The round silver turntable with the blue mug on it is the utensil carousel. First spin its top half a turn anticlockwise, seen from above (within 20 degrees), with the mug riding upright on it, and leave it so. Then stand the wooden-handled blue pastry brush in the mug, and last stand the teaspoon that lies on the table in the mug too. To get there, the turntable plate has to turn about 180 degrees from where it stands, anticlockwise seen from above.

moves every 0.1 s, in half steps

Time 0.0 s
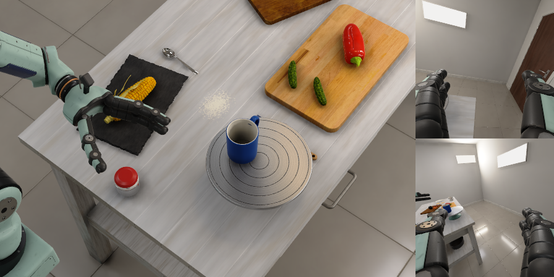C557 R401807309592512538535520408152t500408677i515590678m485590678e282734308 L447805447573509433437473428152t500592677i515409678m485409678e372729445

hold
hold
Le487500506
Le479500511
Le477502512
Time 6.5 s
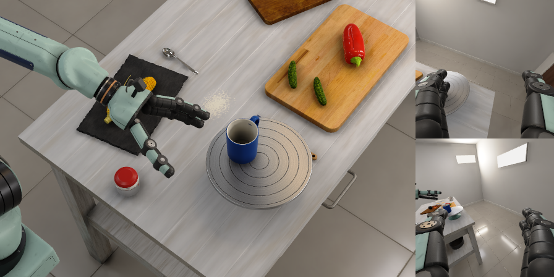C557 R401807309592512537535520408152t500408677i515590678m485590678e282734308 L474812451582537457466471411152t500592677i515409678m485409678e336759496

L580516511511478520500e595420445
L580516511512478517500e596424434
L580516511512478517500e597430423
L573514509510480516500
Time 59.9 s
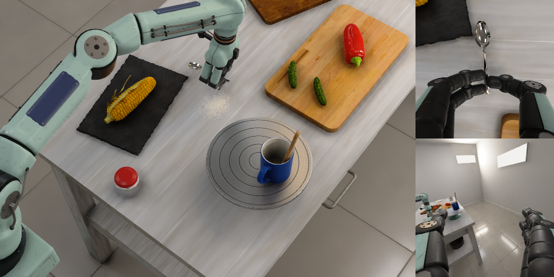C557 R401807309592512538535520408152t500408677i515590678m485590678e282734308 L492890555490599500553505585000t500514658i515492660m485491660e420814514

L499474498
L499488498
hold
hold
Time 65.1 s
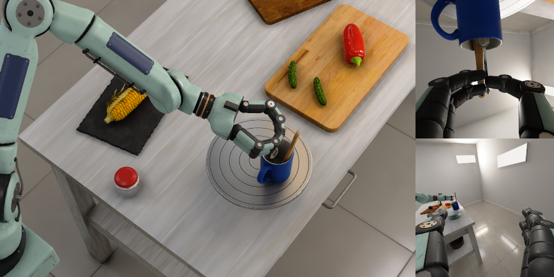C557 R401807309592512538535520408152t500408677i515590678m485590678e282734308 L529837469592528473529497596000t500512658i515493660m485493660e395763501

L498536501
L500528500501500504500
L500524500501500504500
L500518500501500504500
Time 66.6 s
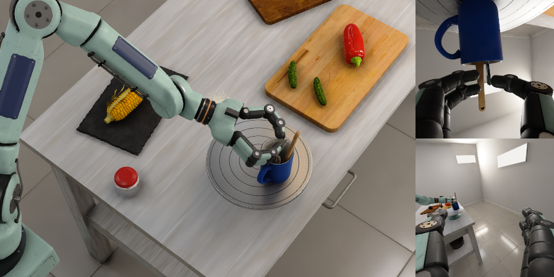C557 R401807309592512538535520408152t500408677i515590678m485590678e282734308 L529844470591531473529497596023t500525660i515478660m485479660e398766503

Lt500503500
Lt500500499
hold
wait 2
L492498501
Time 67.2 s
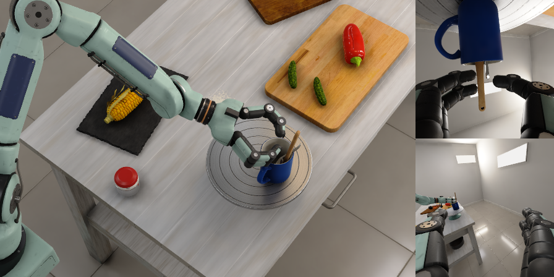C557 R401807309592512538535520408152t500408677i515590678m485590678e282734308 L529844470591531473529497596029t500527659i515475660m485475660e398766503

L482496504
L467494509
L456492515
L447490518
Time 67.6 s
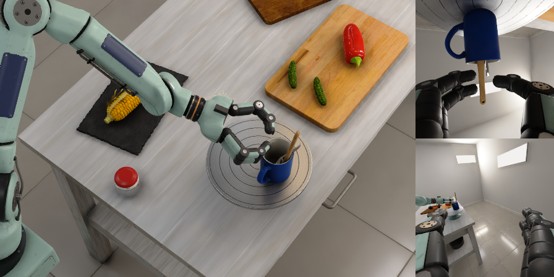C557 R401807309592512538535520408152t500408677i515590678m485590678e282734308 L521843472591531473529497596029t500527659i515475660m485475660e393763502

L441484520t500501500i500499500m500499500e449470487
L436476522499500498500t500505500i500495500m500495500e453452465
L433470520t500508500i500492500m500492500e462438443
L438472517t500510503i500490503m500490503e467444446
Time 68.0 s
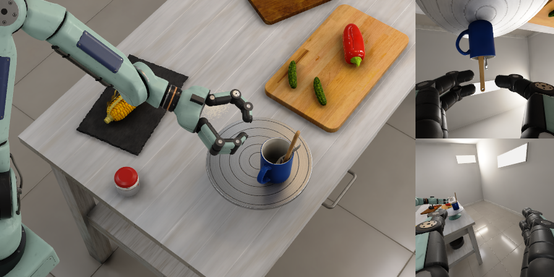C557 R401807309592512538535520408152t500408677i515590678m485590678e282734308 L509838476591531474529497596038t500531659i515471660m485471660e384753495

L448476513t500511508i500490507m500489508e468460460
L462482513t500510512i500492510m500490512e471476476
L475486508t500509513i500494511m500491512e479488488
L487492504m500495508e487496498
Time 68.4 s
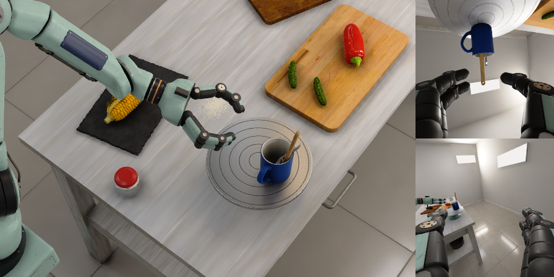C557 R401807309592512538535520408152t500408677i515590678m485590678e282734308 L501834478591531474529497596064t500544671i515459671m485457672e378747488

Lt500505505i500495506m500497504e494500502
Lt500501501
Lm500500501
hold
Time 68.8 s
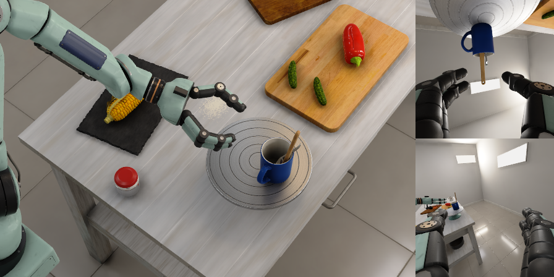C557 R401807309592512538535520408152t500408677i515590678m485590678e282734308 L500834478591531473529497596071t500548676i515454677m485454677e378746488

L500500500
hold
hold
hold
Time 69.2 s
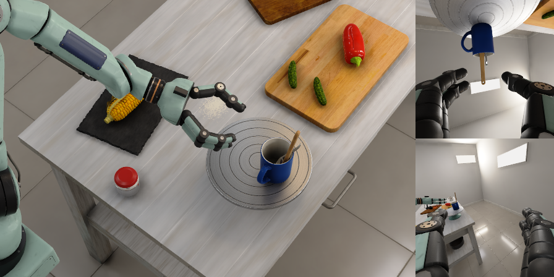C557 R401807309592512538535520408152t500408677i515590678m485590678e282734308 L500834478591531473529497596071t500547676i515454677m485454677e378747488

hold
hold
hold
hold
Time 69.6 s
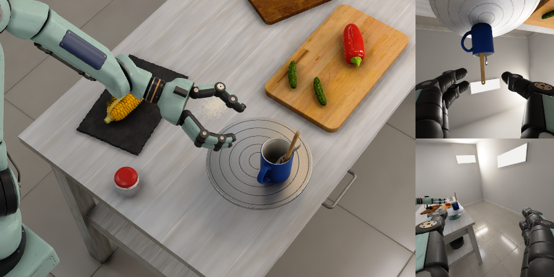C557 R401807309592512538535520408152t500408677i515590678m485590678e282734308 L500834478591531473529497596071t500547676i515454677m485454677e378747488

done
